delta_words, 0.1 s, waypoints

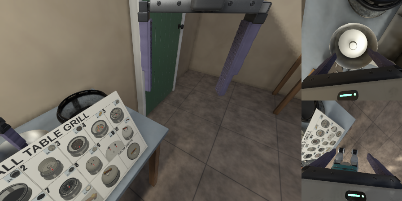R 65 134 210, 0 100 0, 99 0 -10, 128. L -494 407 231, 1 100 -1, 100 -1 -3, 128. Base. Camera 553, 0 63 77, 100 0 0

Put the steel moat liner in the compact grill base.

L right 8 down 6 away 6 cw 3 tipleft 1 B499500500
